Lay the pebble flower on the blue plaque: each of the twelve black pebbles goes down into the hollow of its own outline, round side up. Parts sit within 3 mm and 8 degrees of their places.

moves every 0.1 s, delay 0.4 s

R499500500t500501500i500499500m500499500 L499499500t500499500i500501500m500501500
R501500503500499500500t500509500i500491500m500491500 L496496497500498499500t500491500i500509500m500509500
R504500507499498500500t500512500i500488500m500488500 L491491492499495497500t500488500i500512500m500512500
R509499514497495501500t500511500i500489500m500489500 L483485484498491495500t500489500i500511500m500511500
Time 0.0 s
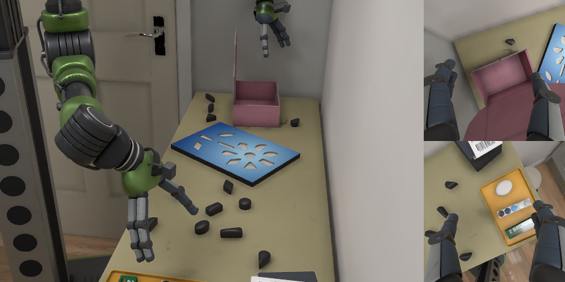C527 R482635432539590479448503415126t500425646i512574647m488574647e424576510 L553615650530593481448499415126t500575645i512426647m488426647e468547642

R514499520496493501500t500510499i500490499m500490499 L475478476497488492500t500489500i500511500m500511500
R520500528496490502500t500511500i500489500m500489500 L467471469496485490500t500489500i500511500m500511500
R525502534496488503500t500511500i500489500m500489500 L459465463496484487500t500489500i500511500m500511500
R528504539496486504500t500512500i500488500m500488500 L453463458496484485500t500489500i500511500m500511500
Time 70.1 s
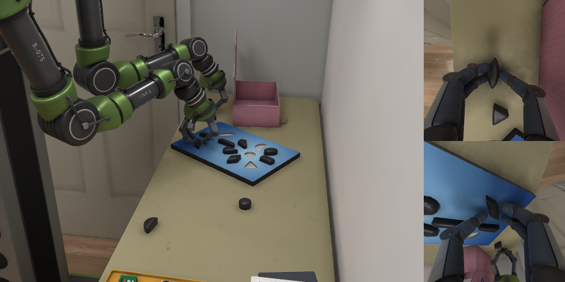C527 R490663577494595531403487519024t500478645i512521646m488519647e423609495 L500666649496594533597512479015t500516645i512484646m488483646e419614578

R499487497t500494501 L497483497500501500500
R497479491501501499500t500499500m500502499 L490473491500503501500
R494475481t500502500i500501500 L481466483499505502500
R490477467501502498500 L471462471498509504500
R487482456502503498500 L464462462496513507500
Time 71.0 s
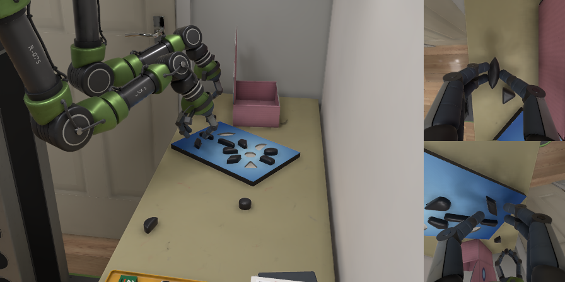C527 R488655568496594533403489520032t500474645i512524647m488524646e418612488 L492654642495595531595515471015t500516645i512484647m488483646e414614574

R483499442500504498500 L490491460491524508500
R483499442499504498500 L493494459491524508500
R483500442499504498500 L496496457491524507500
R483500442 L498498454491525505500
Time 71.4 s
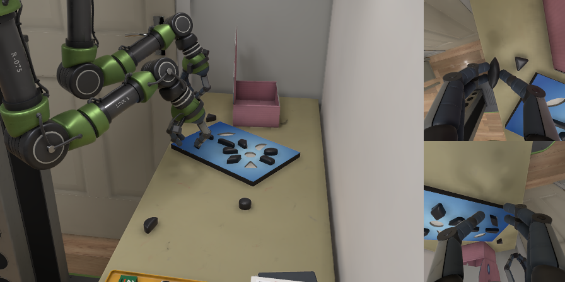C527 R484653550499594535404490524032t500475645i512524647m488524646e408614475 L484647628492596526583521449015t500516645i512484647m488483646e409613571

R484500442499504499500 L501500452491525504500
R484499442498504500500 L503501451492525502500
R484499442498504500500 L506503449493525500500
R484500442498503500500 L510505448494526499500
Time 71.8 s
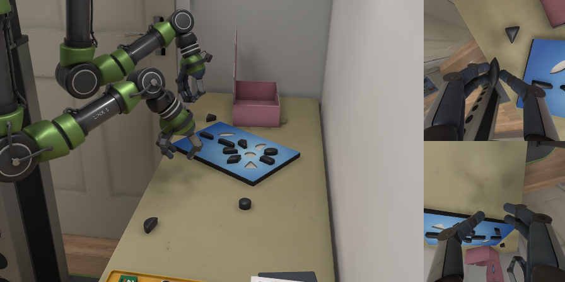C527 R479653532503594534404492529032t500475645i512524647m488524646e395613464 L483645615490598519565521427015t500516645i512484647m488483646e408613572

R483500443497503501500 L517508449495525496500
R483500443497503501500 L524511452496525494500
R484500443497504502500 L533513464498523489500
R485501443497504502500 L541514479499520486500
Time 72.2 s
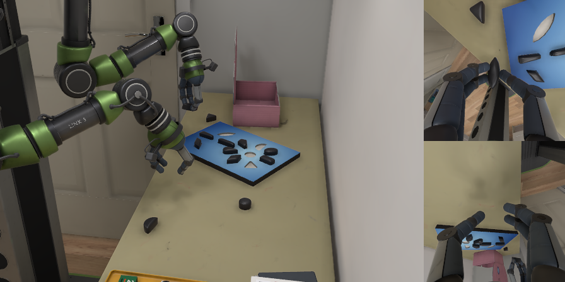C527 R474653514504594533406493532032t500475645i512524647m488524646e381610458 L485646599494599514542516411015t500516645i512484647m488483646e405612573

R486505447497503502500 L545515499501514483500
R487510453498502502500 L544516515503509482500
R489514464498502502500 L537516523503505484500
R492517474 L528516524503503486500
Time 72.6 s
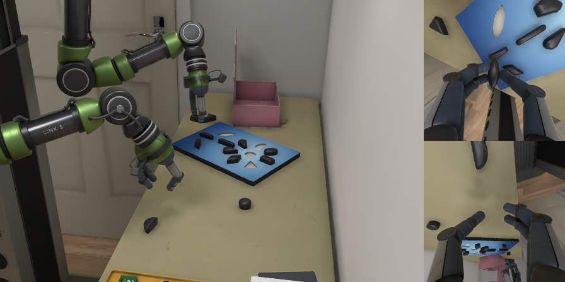C527 R469653495503595530407492536032t500475645i512524647m488524646e369606461 L495650586506599512518511402015t500516645i512484647m488483646e406613577

R495515484499501501500 L519514519
R497513491 L511512512501500494500
L505507506501500497500
R499504498
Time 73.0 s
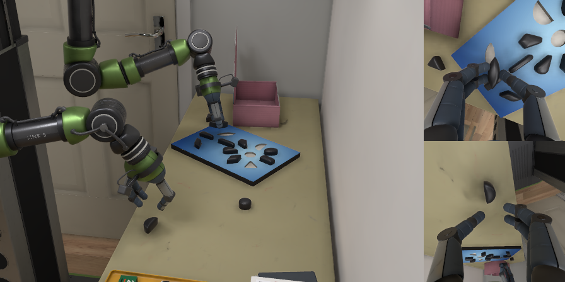C527 R466657482502596528408491538032t500475645i512524647m488524646e362604469 L508655591524596513512511401015t500516645i512484647m488483646e410613577

hold
hold
hold
hold
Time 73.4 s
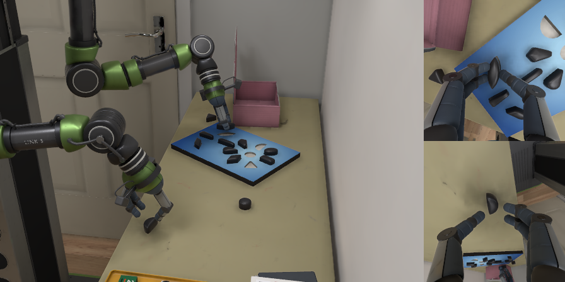C527 R465660480502596528408490539032t500475645i512524647m488524646e362604471 L511658594529595514512511401015t500516645i512484647m488483646e411613577

hold
hold
hold
R500500501
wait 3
R499502500 L500503499501500499500
R500505499 L501506499501499498500
R500508499 L501509499
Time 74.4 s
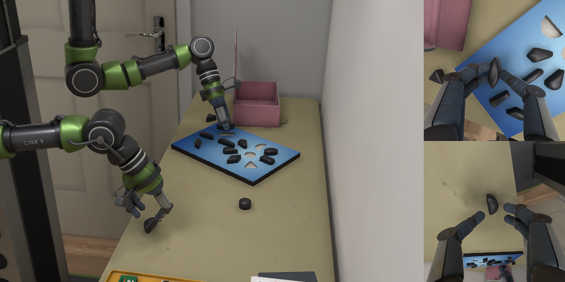C527 R465661480502596528408490539032t500475645i512524647m488524646e362604471 L511658594529595515512512401015t500516645i512484647m488483646e411613577

R500510499 L501510499
R499511500t500503499i500497499m500498499 L500509499501500499500
R499511500t500503500i500497500m500497500 L500507499
R499509500t500510500i500490500m500490500 L499504500
R500507500t500501500i500499500m500499500 L499503500t500495499i500505499m500505499
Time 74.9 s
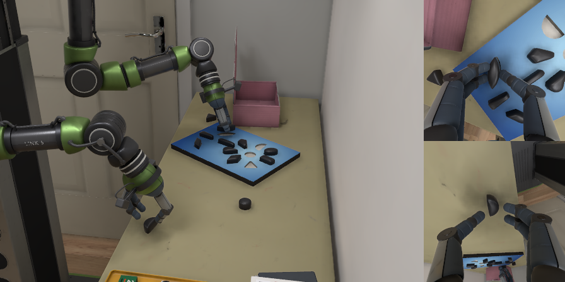C527 R465662480502596528408490539032t500475645i512524647m488524646e362604471 L511660594530594516513512402015t500516645i512484647m488483646e410613577

Rt500501500i500498500m500499500 Lt500498500i500502500m500502500
Rt500504500i500495500m500496500 Lt500501500i500499500m500499500
Rt500504500i500496500m500496500 Lt500502500i500498500m500498500
R499500500i500495500 L500501500t500504500i500497500m500497500
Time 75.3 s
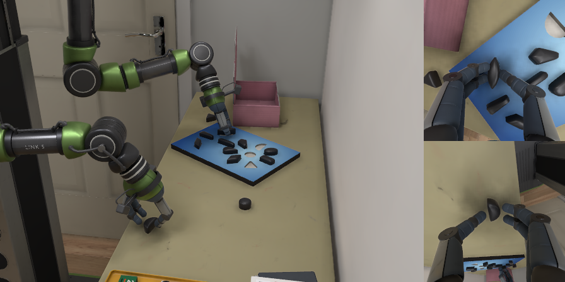C527 R465666480502596528408490539021t500480645i512519647m488519646e362604471 L511663594531594516513513402015t500516645i512484647m488483646e409613577

Rt500499500i500501500m500496500 Lt500505500i500496499m500496499
Lt500505500
Rt500501500i500499499m500501500 Lt500505501m500499500
Rt500505499i500495499m500499500 Lt500505501i500499500
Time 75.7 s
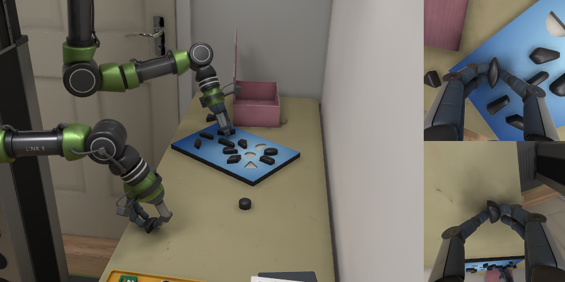C527 R465666480502596528408490539017t500482645i512517647m488517646e362604471 L511663594531594516513513402018t500517645i512482647m488481647e409613577

Rt500507498i500494499m500498499 Lt500505501
R500499500t500504498i500496499m500498499 L499499500t500510501i500496500m500496500
R500493500t500504499i500496499m500497499 L499493500t500516501i500491500m500492500
R501485502t500504499i500495499 L497485498500501501500t500517501m500492500
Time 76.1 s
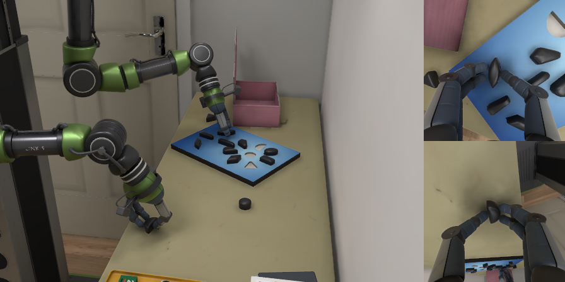C527 R465666480502596528408490539018t500481646i512517647m488516647e362604471 L511663594531594516513513402023t500519644i512479646m488478646e409613577

R505474507500501500500t500505499i500495498 L491476493500503503500t500511500
R510467515500501499500i500494498m500496499 L482470487501507505500t500500501
R520465527501502498500t500506498 L471475484506517507500t500495500
R529469538501502497500 L465484486510528506500
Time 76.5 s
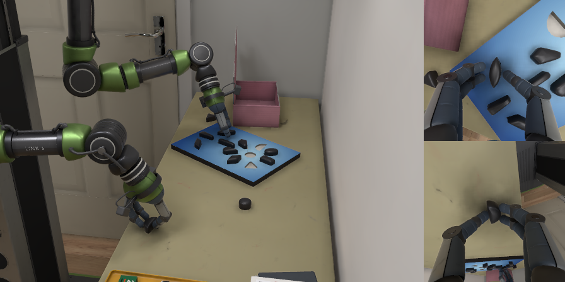C527 R465665480502596528408490539016t500483645i512516647m488516646e362604471 L511662594531594516513513402039t500530645i512474646m488474647e409613577

R536478548501503497500 L470494498515537502500
R540486554502503497500 L479501513518542498500
R541493556502503498500i500494498 L487504524521545495500
R542497557502503498500 L490505530522545495500
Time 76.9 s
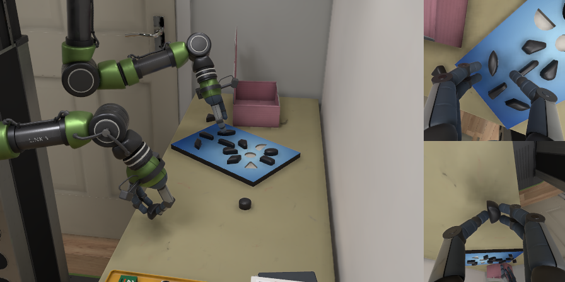C527 R469656485503596528409491540015t500483645i512516647m488515646e368607466 L505654590528595516502516401046t500533646i512470646m488470647e407613577

R542499557502503498500t500506498 L490504532523546497500
R542499557502503498500t500507498i500493498m500495499 L488503533524545499500
R541499557502503499500 L487502533525545502500
R542499557501503500500m500495498 L487501532524545505500
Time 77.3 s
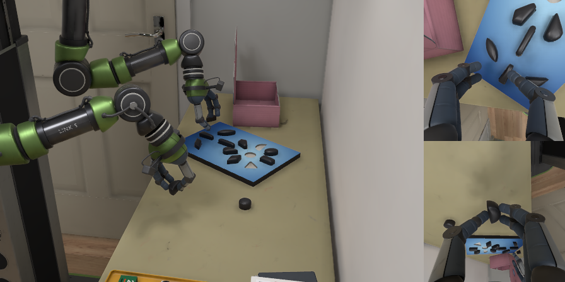C527 R482652502507596529410493543015t500483645i512516647m488515646e385612464 L499654594538590520460536416044t500532646i512470646m488470647e402612575

R542499557501503500500 L487499531524545509500
R542499557501503500500 L487498530523545512500
R542498557501503500500 L488497529521545515500
R542498557500503501500 L490496528519545517500
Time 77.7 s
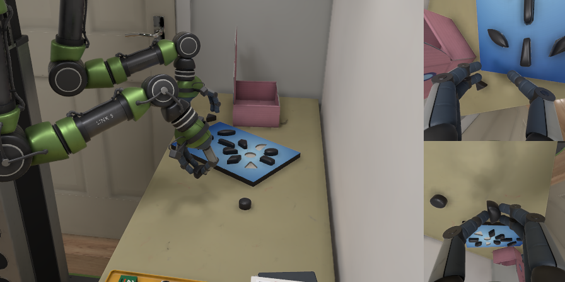C527 R496652520509595530411494546015t500483645i512516647m488515647e403614471 L496655605550584521428554456044t500532646i512470646m488470647e400611573

R542498556 L491494526517545519500
R542498556499503502500 L493492524516545520500
R541498556 L498491523513545521500
R541498555499503502500 L503493522511544522500
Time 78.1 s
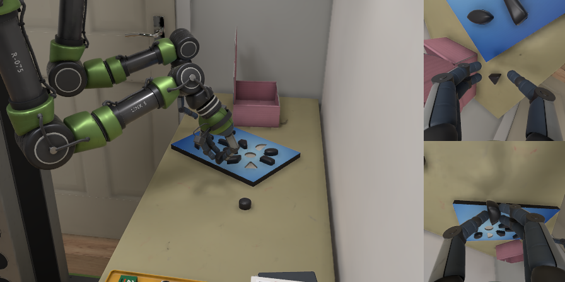C527 R509652538509595531413493549015t500483645i512516647m488515646e421612483 L492655614549586517413548509044t500532646i512470646m488470647e401612573

R538502552499502502500 L514499522508541520500
R534506546499502502500 L521507521506536518500
R527512536499502502500 L523516517504527514500
R519515526 L519521513502518509500
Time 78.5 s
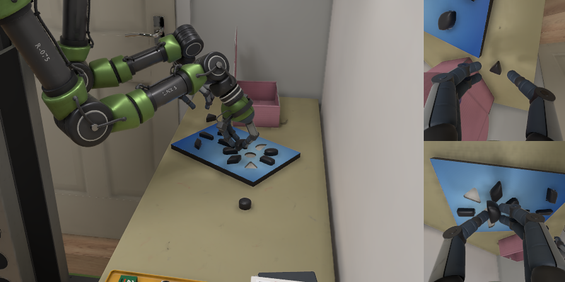C527 R523652556508595529414492551015t500483645i512516647m488515646e438604498 L491653622536593510422524557044t500532646i512470646m488470647e407613574

R511515516 L512520507501511505500
R505512508 L505515503
R501507503 L501509500
hold
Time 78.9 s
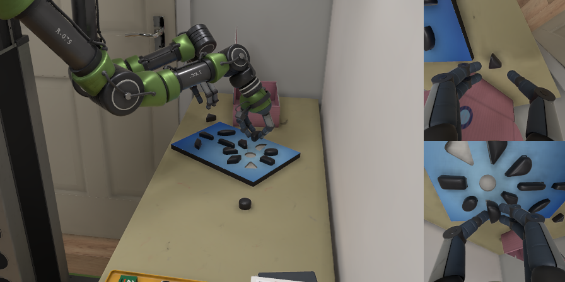C527 R534654571506596528416490553015t500483645i512516647m488515646e450592510 L497656629520598505446507584044t500532646i512470646m488470647e417614579

hold
hold
hold
R499499499
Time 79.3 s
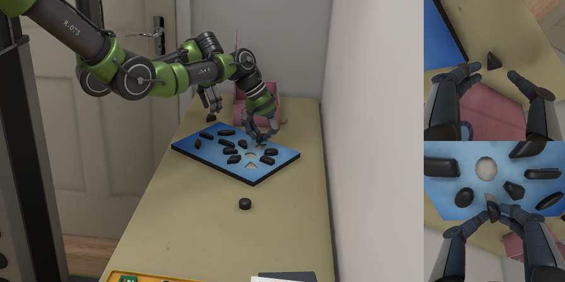C527 R536658574506596527416490553015t500483645i512516647m488515646e453589513 L499660630518598504451505587044t500532646i512470646m488470647e418614579

R499499499499500500500
hold
R499499499
hold
hold
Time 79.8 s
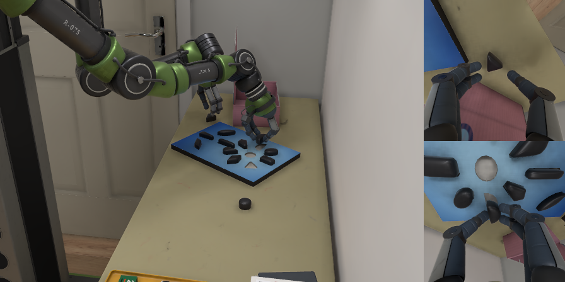C527 R536659574506596527416490553015t500483645i512516647m488515646e453589513 L499661630518598504451505587044t500532646i512470646m488470647e418614579

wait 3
R498498498
hold
Ri500492497
R499499499
hold
hold
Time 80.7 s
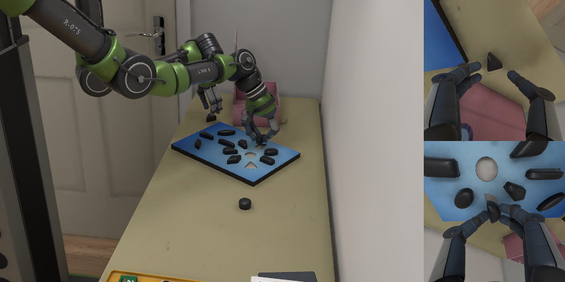C527 R536659574506596527416490554015t500483645i512516647m488515646e453589513 L499661630518598504451505587044t500532646i512470646m488470647e418614579

R500502498502501500500 L499501499
R500505497503502500500 L499504499
R499508497503503500500 L499507499
R499508497503502500500 L499510499
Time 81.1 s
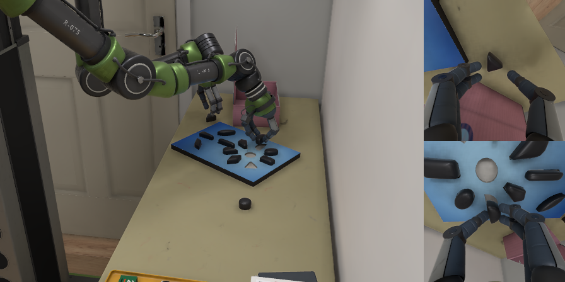C527 R536659573506596527416490554015t500483645i512515647m488515646e453589513 L499661630518598504451505587044t500532646i512470646m488470647e418614579

R499507498 L499511499t500496499i500502500m500503499
R499506499 L499511499t500497500i500503500m500504500
R498505499 L499508499t500490500i500511500m500505500
R498503499t500505498i500494498m500497499 L499506499t500496500i500504500m500504500
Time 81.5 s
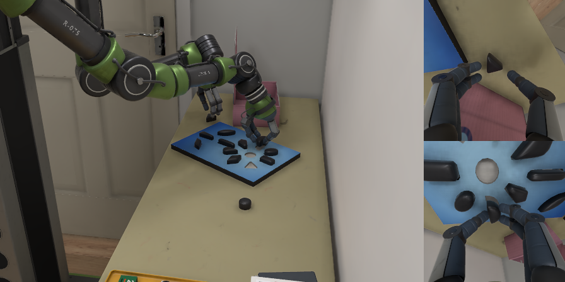C527 R536661573506595529417489555015t500483645i512515647m488515646e453590512 L499663630518598504451505587044t500532646i512470646m488470647e418614579

R499502499t500502500i500498500m500499500 Lt500495500i500504500m500505500
Rt500499500i500501500m500501500 Lt500495500i500505500m500505500
R499500499t500498500i500502500m500502500 Li500505500
Rt500496500i500503500m500503500 Lt500501500i500501500m500499500
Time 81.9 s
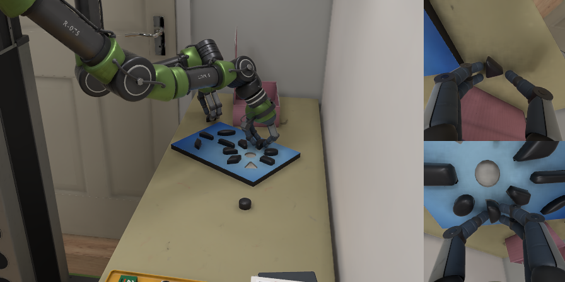C527 R536663573506595530418488555015t500483645i512515647m488515646e453590512 L499666630518598504451505587032t500525645i512476646m488475646e418614579

Rt500495500i500504499m500504499 Lt500497499i500502499m500503499
Rt500493500i500505499m500504500 Lt500494497i500504498m500505498
Ri500503499 Lt500492497i500505498m500507498
Rt500494501i500502500 L499499500
